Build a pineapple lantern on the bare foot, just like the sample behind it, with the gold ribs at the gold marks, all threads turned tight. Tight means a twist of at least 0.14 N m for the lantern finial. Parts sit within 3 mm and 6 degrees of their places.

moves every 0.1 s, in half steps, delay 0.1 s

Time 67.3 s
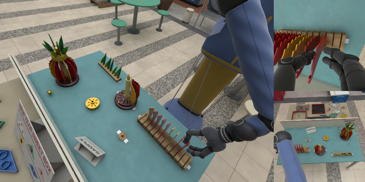C549 R586664308460591508557531424012t500481677i515516678m485516677e584521382

Ri500491497m500492497
Ri500492496m500492496
Rt500502499i500492496m500492496
Ri500492496m500492496
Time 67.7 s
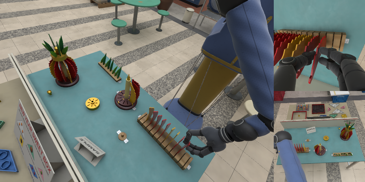C549 R586664308460591508557531424003t500481677i515506673m485506673e584521382

Rt500503499i500492496m500492496
Ri500492496m500492496
Rt500505499i500492496m500492496
Rt500507498i500492495m500492495
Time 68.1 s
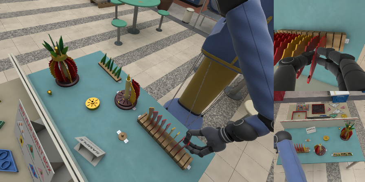C549 R586664308460591508557531424000t500480677i515502671m485502671e584521382

R502496500t500509497
R502486500t500511496i500492495m500492495e508494497
R502474500
R502460500
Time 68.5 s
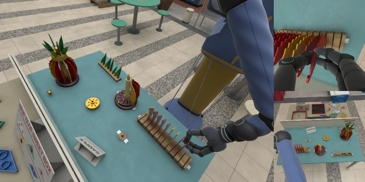C549 R586663308460591508557531424000t500480677i515501670m485500670e585520382

R502448502
R502428502
R502410500e506448515
R500390500e510434519
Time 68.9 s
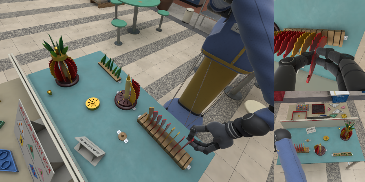C549 R586650308460591507557531424000t500480677i515500670m485500670e584513384

R502380500e511430523
R502374500e511430525
R502374502502502500500e515434526
R493376505502506500500e515436528
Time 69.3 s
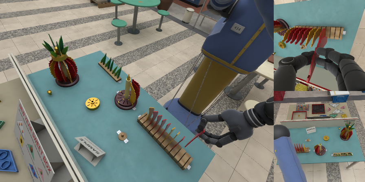C549 R586625308460591507557531424000t500480677i515500670m485500670e586496391

R485384512502514500500e515442528
R456416537502534500500e521440527
R427452562502554500500e511454525
R411480575502564500500e488480521
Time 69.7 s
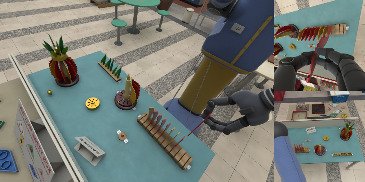C549 R579604314462591515543531415000t500480677i515500670m485500670e588481398

R407492580502570500500e470496521
R404500582502570500500e458506519
R404500582502570500500e453508523
R406498582502570500500e443514528
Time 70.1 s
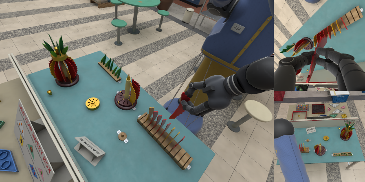C549 R557603333477592533491531406000t500480677i515500670m485500670e579477406

R408496582502570500500e446512530
R406498582502570500500e440516536
R406496582502570500500e425526542
R406498582502570500500e422528546
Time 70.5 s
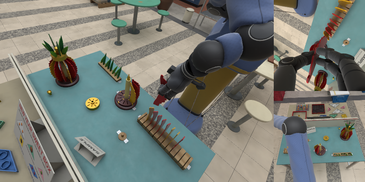C549 R539603348494592540450532419000t500480677i515500670m485500670e569478414

R407498580502568500500e424530552
R406496582502570500500e419536561
R410500583500568500500e414542569
R413512581502566500500e415550573
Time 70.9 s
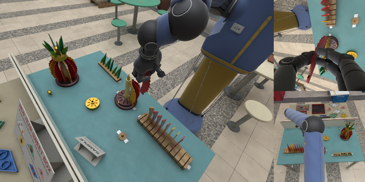C549 R519603366515591538417532455000t500480677i515500670m485500670e551482428

R422526572502560500500e422554568
R450560549502540502500e435564545
R479592524500518502500e450572519
R500606504500506500500e464576498
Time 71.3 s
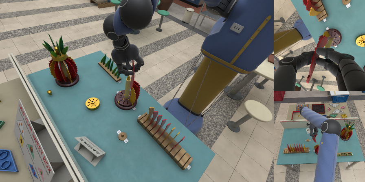C549 R504613379528591530406533488000t500480677i515500670m485500670e534492444

R504606498e471574491
R504602502e473574491
R503598508e474572495
R502586514e478562502
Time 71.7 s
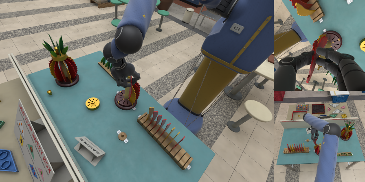C549 R504636379529591530406533490000t500480677i515500670m485500670e527507444

R502572518e475560511
R502558520e472564517
R500546518
R501528512
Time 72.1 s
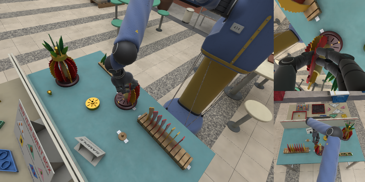C549 R503652383529591530406533490000t500480677i515500670m485500670e521519447

hold
hold
hold
hold
